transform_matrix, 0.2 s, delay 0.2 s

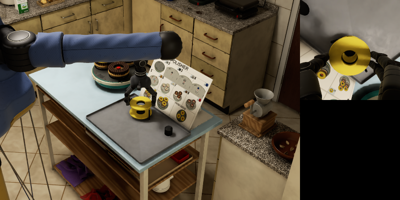R 672 -414 87, 0 0 -100, -35 94 0, 117, tips 0 -71 177, 15 68 179, -15 68 178. Base. Camera -885 -1337 1393, 71 40 -58, 49 -87 1
matrix: -0.936 -0.352 0.002 0.672 -0.352 0.936 0.003 -0.414 -0.003 0.003 -1.000 0.087; gripper: 0.117; thumb: 0.000 -0.071 0.177; index: 0.015 0.068 0.179; middle: -0.015 0.068 0.178
base: 0.000 0.000 0.000

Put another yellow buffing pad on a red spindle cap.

matrix: -0.953 -0.302 0.017 0.708 -0.302 0.953 0.008 -0.381 -0.018 0.003 -1.000 0.159; gripper: 0.102; thumb: 0.000 -0.063 0.178; index: 0.015 0.062 0.179; middle: -0.015 0.062 0.179
